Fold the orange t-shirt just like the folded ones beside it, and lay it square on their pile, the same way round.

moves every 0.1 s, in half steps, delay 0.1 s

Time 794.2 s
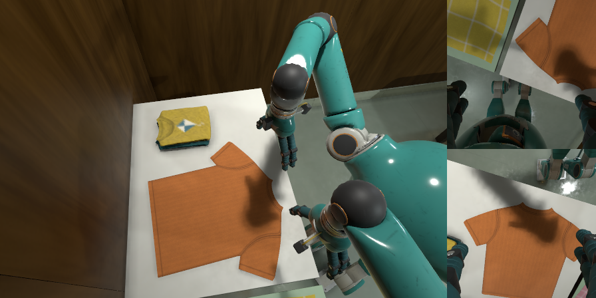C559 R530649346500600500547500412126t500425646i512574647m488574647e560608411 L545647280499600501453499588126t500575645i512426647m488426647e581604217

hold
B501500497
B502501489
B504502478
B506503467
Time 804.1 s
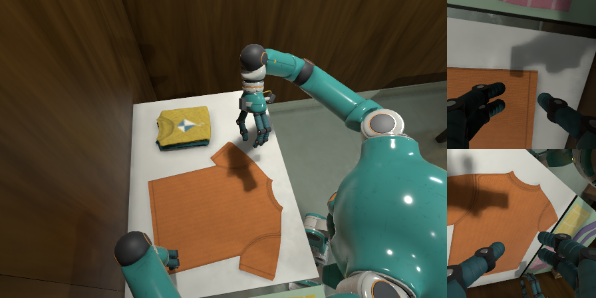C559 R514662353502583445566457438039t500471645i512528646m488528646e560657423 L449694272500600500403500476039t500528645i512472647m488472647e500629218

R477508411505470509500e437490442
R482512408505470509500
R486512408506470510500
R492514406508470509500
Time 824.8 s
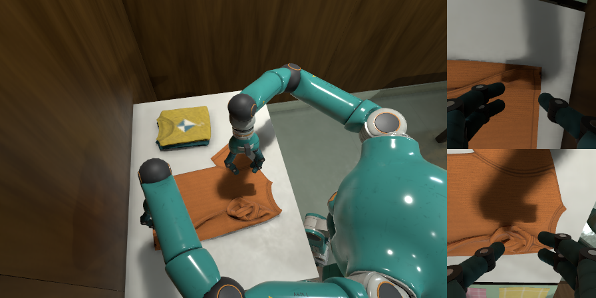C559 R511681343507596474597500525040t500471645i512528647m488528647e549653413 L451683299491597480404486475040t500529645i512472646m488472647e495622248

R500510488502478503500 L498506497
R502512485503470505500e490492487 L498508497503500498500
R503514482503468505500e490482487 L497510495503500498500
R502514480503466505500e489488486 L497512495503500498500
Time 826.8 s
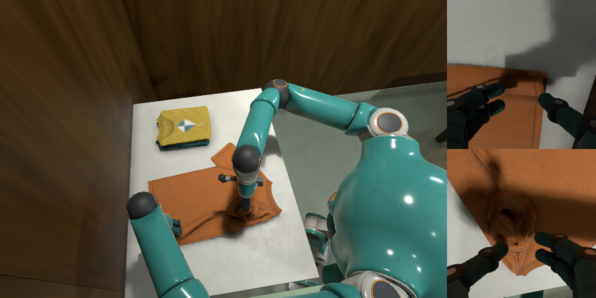C559 R512696323504600496505504600025t500479644i512521645m488521645e536653393 L447698293499600497403498475040t500529645i512472646m488472647e493632237

R503514482503466505500t500500501m500500501 L498512497503502498500
R503512482503470505500t500510497i500492498m500492498 L498510497503502498500
R502510487502476503500t500503499i500498499m500498499 L498506497
R501506490502482503500t500508498i500493498m500493498 L498504497
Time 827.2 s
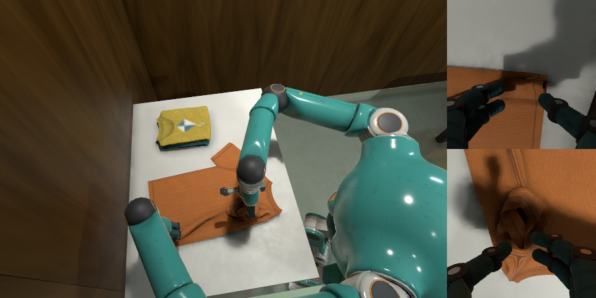C559 R513699320501600499483501599020t500481644i512518646m488519646e535653390 L447700293500600499403500475040t500529645i512472646m488472647e493633236

R500504496t500494503i500504502m500503502
hold
Rt500494502
hold
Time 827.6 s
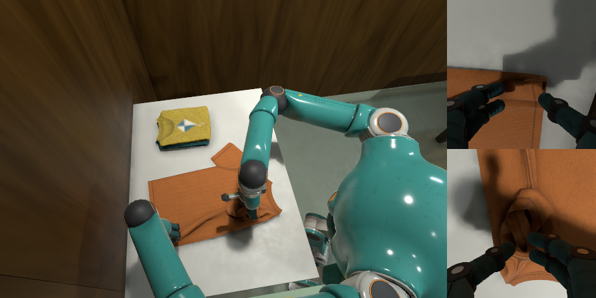C559 R513700318500600500475500597018t500482645i512517646m488517646e535654389 L446701292500600499403500475040t500529645i512472646m488472647e493633235

Ri500501500
R501504502 L500506500502500499500
R501512502 L502512499
R502520503 L502520499
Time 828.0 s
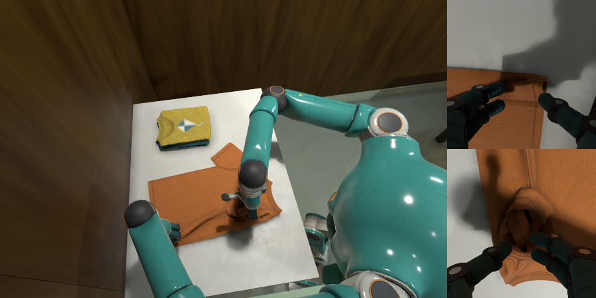C559 R513701319500600500475500597022t500480645i512519647m488519647e535654389 L447702292500600500403500476040t500529645i512472646m488472647e493634235

R502524503 L502524499
R501526506 L503528498
R501526506 L503526498
R502522503 L503520498
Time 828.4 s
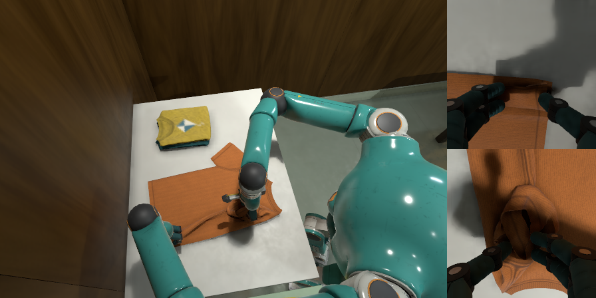C559 R513706320500600500475500597022t500480645i512519647m488519647e535657390 L447707292500600500403500475040t500529645i512472646m488472647e493635235

R501514502t500502500i500498500m500498500 L502514499
Rt500506498i500494498m500494498 L499508503
R500502500t500513495i500489496m500489496 L499504505
Rt500521491i500483494m500483494 L497500511
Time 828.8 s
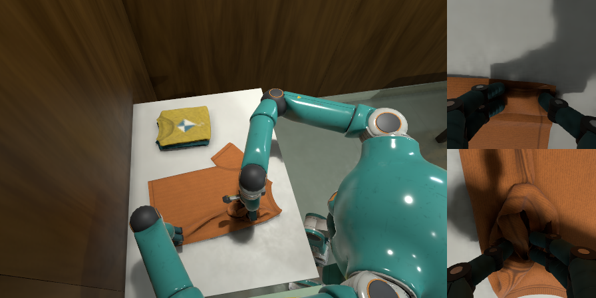C559 R514708320500600500475500597012t500485644i512514645m488514645e536659391 L447710292500600500403500476040t500529645i512472646m488472646e492637235

Rt500520491i500484494m500484494 L497500514
Ri500487495m500487495 L497500518
Rt500512495i500489496m500489496 L495500519
Rm500489496 L495500519
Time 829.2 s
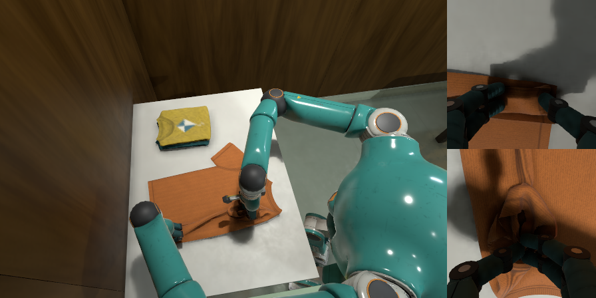C559 R514709320500600500475500597000t500495640i512506643m488506643e536659391 L446710296500600500403500475040t500529645i512472646m488472646e491637239

Rt500512494i500489495 L495502519
Rt500513493i500487495m500488495 L495502519
L494500520
L494500520e500494523
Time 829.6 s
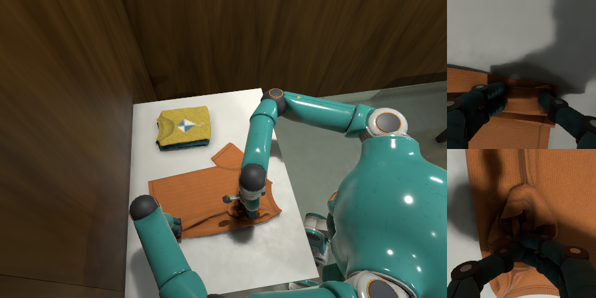C559 R514708320500600500475500597000t500496641i512506644m488505644e536659391 L445710299500600500403500475040t500529645i512472646m488472646e491638242

Rt500514493i500487494m500488495 L495500519e498496524
L496500521
L495502519
R500494500t500515492i500486493m500488494 L494498520
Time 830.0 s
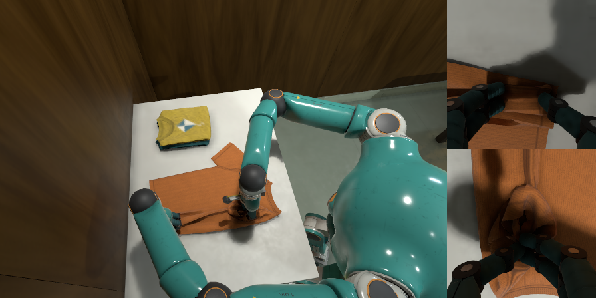C559 R514709320500600500475500597000t500496642i512506645m488504644e535659391 L444710304500600500403500475040t500529645i512472646m488472646e491638247

R501492502m500488494 L495502519
R499488503 L495502519
R499486503m500488494 L495500519
R499482503 L495500519
